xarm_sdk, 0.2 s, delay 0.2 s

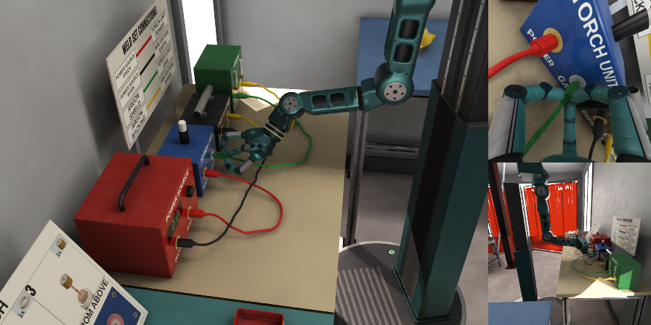R 531 -56 49, 84 -26 -48, -2 -90 44, 13, tips 0 -17 135, 11 6 134, -12 7 136. Base. Camera 543 1099 943, -5 -78 -62, -99 10 -5
arm.set_servo_cartesian([531.2, -56.4, 48.8, 137.1, -49.3, 33.6])
arm.set_gripper_position(73)
arm.move_thumb(0.0, -17.4, 135.3)
arm.move_index(10.7, 6.2, 134.5)
arm.move_middle(-12.4, 7.2, 135.8)
base.move(0.0, 0.0, 0.0)

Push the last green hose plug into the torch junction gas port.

arm.set_servo_cartesian([548.5, -61.3, 51.0, 137.2, -49.3, 33.5])
arm.set_gripper_position(0)
arm.move_thumb(0.0, -13.1, 134.7)
arm.move_index(8.1, 4.4, 133.9)
arm.move_middle(-7.8, 4.6, 133.2)
